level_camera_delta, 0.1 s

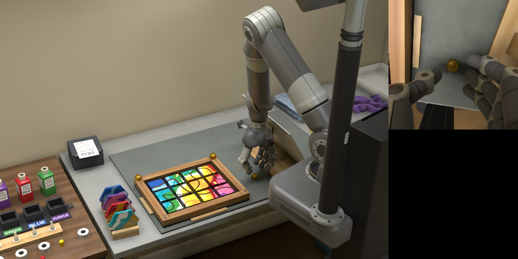R 218 1297 1844, 0 100 0, 81 0 58, 37, tips 0 -31 176, 30 29 178, 0 30 178, -30 29 178. Base. Camera 1363, 0 52 85, 100 1 0

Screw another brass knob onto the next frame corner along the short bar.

R499505501500500500501t500499500i500500500m500500500r500499500 B500500500
